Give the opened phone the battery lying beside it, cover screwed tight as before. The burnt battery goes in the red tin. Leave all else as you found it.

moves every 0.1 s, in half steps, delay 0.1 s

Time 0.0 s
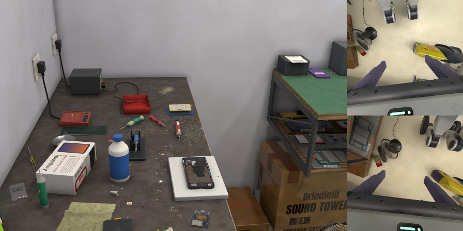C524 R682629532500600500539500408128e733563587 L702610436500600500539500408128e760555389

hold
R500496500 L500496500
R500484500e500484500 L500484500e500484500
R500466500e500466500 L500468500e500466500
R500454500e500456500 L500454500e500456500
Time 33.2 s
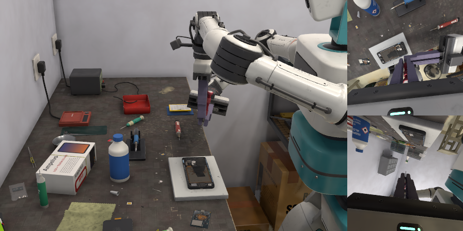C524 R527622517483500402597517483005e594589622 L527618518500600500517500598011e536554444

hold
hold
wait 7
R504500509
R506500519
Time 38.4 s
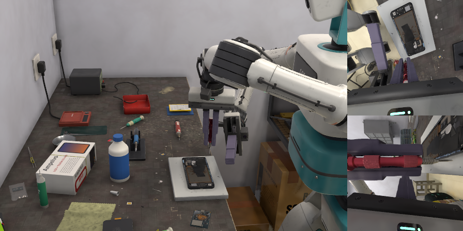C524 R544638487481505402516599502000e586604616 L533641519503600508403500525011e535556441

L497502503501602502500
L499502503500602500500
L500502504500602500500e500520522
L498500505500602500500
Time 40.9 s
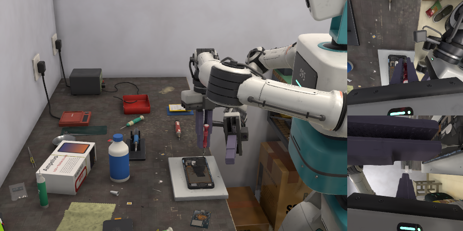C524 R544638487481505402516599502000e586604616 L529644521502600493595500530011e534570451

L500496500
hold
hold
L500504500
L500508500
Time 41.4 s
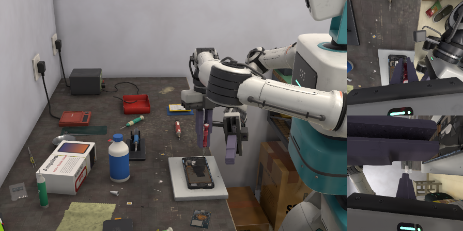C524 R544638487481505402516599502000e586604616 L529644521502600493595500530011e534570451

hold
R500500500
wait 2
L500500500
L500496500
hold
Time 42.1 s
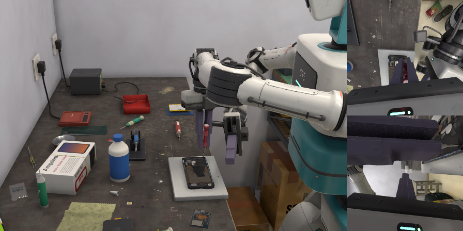C524 R544638487481505402516599502000e586604616 L529644521502600493595500530011e534570451

L502500499
L502504499
L499506498
hold
hold
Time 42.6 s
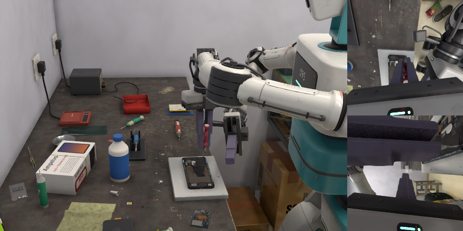C524 R544638487481505402516599502000e586604616 L529644520502600493595500530011e534570451

L500502500
L500498500
hold
L498500501
L498504501
L500506500
hold
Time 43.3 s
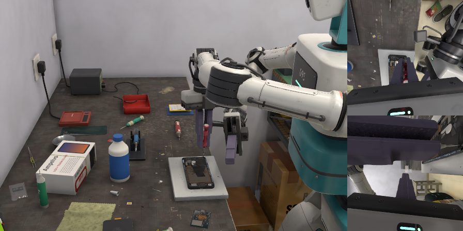C524 R544638487481505402516599502000e586604616 L529644520502600493595500530011e534570451

hold
L500500500
L500496500
hold
L502500499
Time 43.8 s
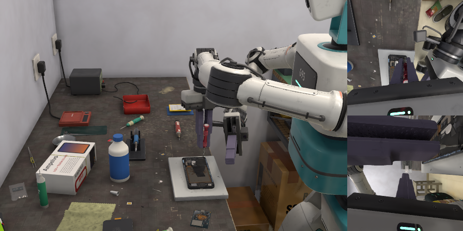C524 R544638487481505402516599502000e586604616 L529644521502600493595500530011e534570451

L502504499
L500506500
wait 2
L500502500
L500498500
L498496501
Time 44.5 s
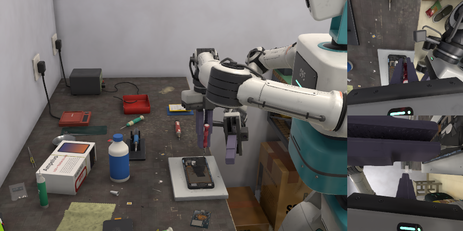C524 R544638487481505402516599502000e586604616 L529644520502600493595500530011e534570451

hold
hold
L500500500
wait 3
L500502500
L499506498
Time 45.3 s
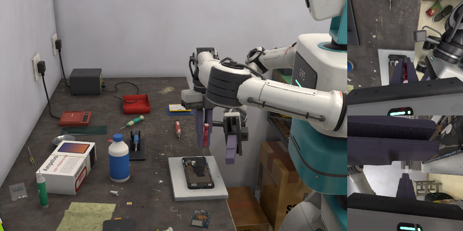C524 R544638487481505402516599502000e586604616 L529644521502600493595500530011e534570451

L499508498
L500504500
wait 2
L497506499500452500500e500496500
L497508499500404500500
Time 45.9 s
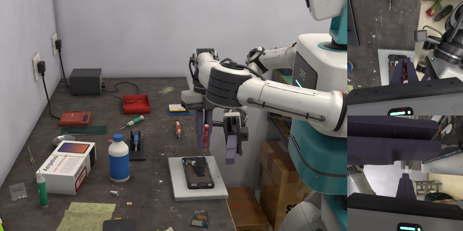C524 R544638487481505402516599502000e586604616 L529644520502600493595500530011e534570451

L497508497500388500500e497498486
L497508497500386500500e496494484
L498506494500386500500e495492476
L500506494501386502500
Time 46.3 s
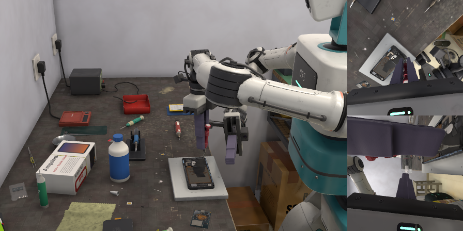C524 R544638487481505402516599502000e586604616 L528645520507600497546500589011e534569448

L500506496498384501500e497488482
L500506496497384499500
L502508495498386501500e500482483
L502508495500386500500e502474484
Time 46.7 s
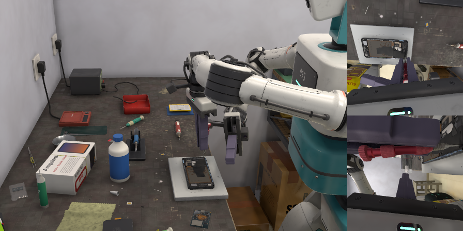C524 R544638487481505402516599502000e586604616 L528645519507600503461500592011e533566443

L505508496500386500500e504474488
L506508498497386499500e506476498
L506508498497384499500e509472505
L506508500499384498500e511470511
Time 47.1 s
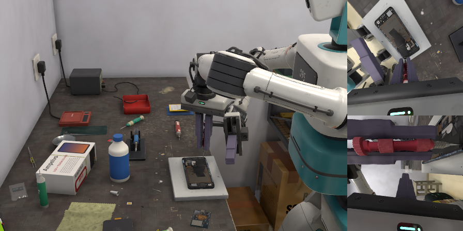C524 R544638487481505402516599502000e586604616 L529645519502600508404499529011e533560441

L506508500499386498500e512470514
L505508502499386498500e515472522
L505508502500386500500e518472527
L505508502500386500500e519474531
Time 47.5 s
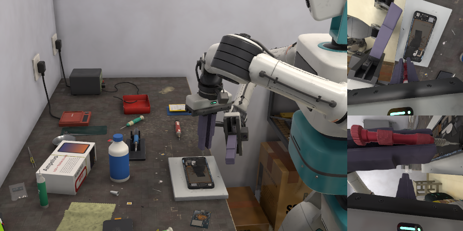C524 R544638487481505402516599502000e586604616 L530645519496600506417500445011e537553444

L503508503499386498500e520478533
L501508504501386497500e521480537
L501508504500386500500e520484533
L500508504500386500500e508504525
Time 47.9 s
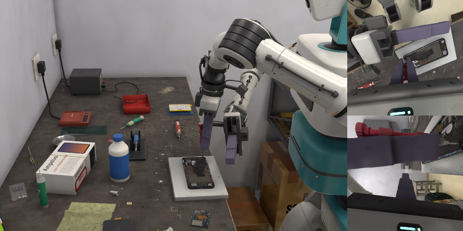C524 R544638487481505402516599502000e586604616 L530645519493600501489500401011e541547451

L500508504500384500500e495524515
L500508504503384501500e490530506
L497508503503386501500e489528504
L496508501502394499500e491524504
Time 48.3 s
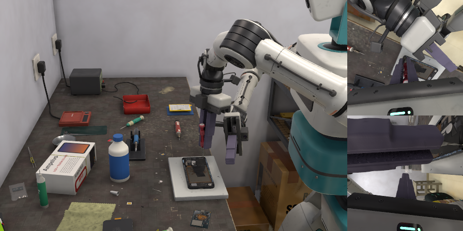C524 R544638487481505402516599502000e586604616 L530645520494600494569500428011e542550455

L498508501500434500500e494514502
hold
L500508500501496502500
hold
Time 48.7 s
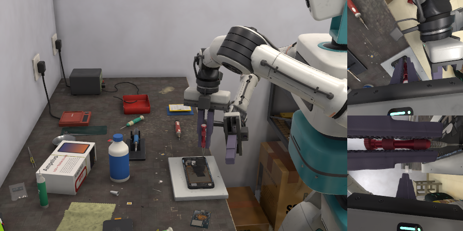C524 R544638487481505402516599502000e586604616 L529645521498600493596500471011e540552455

hold
L500502500
L500496500500508500500
L502496499500548500500
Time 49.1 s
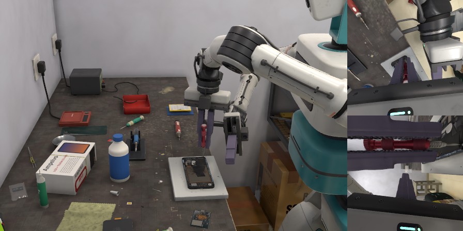C524 R544638487481505402516599502000e586604616 L529644521497600493596500470011e541552455

L503498497499592498500
L503500497499610498500e490508480
L502500499500612500500
L501500497500612500500
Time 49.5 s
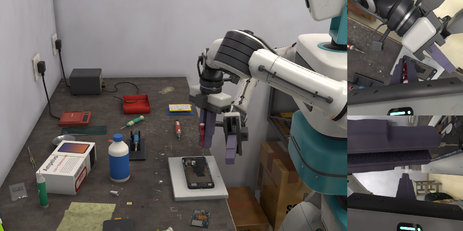C524 R544638487481505402516599502000e586604616 L530644520494600496555500416011e539554452

L500500496499612498500e487512473
L500500496499614498500
L501500497500614500500
L499500496500612500500e488520475
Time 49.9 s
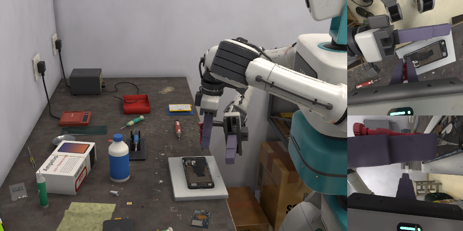C524 R544638487481505402516599502000e586604616 L530644519493600502471500404011e536557446

L497500497498612501500
L499500498500614500500
L497500499500614500500e491522484
L497502497500614500500
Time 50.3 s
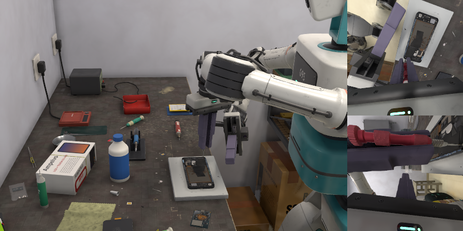C524 R544638487481505402516599502000e586604616 L530644519498600507408501460011e533562441

L497502499500614500500e496518495
L496500501500614500500
L496500501500614500500
L497500503501612502500
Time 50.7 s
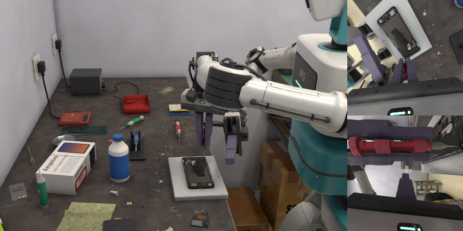C524 R544638487481505402516599502000e586604616 L529644519504600506411501545011e532567440

L497500503501612502500e502512514
L497500503500614500500
L499500503500614500500
L499500503500614500500e505508522
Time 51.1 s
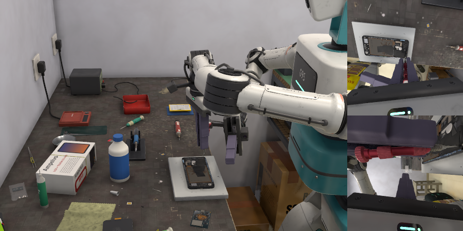C524 R544638487481505402516599502000e586604616 L528644519508600501477500597011e532571443

L501500504500614500500
L501500504500614500500e506502519
L501500504500614500500
L501500502500612500500
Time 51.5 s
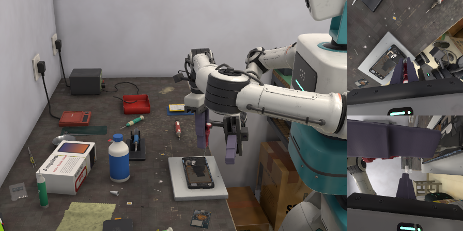C524 R544638487481505402516599502000e586604616 L529644520506600495560500580011e533573448

L503500503500606500500e504498509
L501502502500566500500
L500504500
L500506500
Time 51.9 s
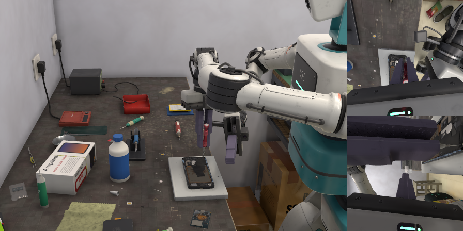C524 R544638487481505402516599502000e586604616 L529644521502600493595500530011e534573451

L500508500500500500500
hold
hold
L500502500
L500498500
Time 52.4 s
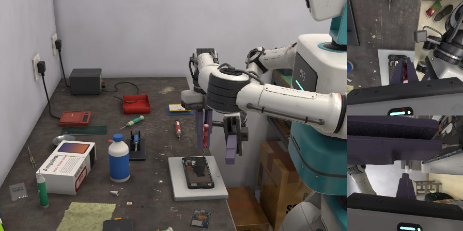C524 R544638487481505402516599502000e586604616 L529644521502600493596500530011e534573451

hold
L500502500
L500506500
L498508501
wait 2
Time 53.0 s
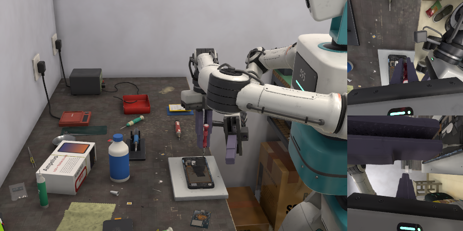C524 R544638487481505402516599502000e586604616 L529644521502600492595500530011e534574451

L500502500
L500496500
hold
L499496498
L500500500
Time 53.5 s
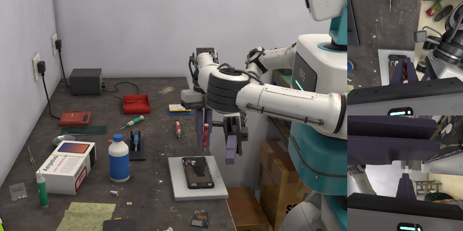C524 R544638487481505402516599502000e586604616 L529644521502600493595500530011e534573451

L500504500
L500508500
L500508500
L500508500
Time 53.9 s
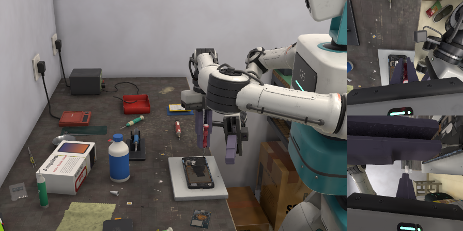C524 R544638487481505402516599502000e586604616 L529644521502600493595500530011e534574451

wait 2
L500502500
L500496500
L498496501
L498496501
L500500500
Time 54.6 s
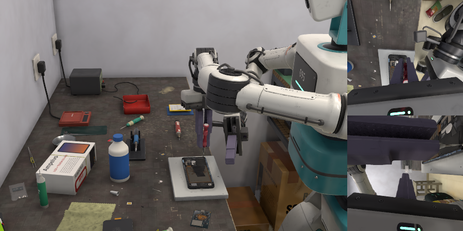C524 R544638487481505402516599502000e586604616 L529644521502600493595500530011e534574451

L500504500
L500508500
L500508500
L500508500
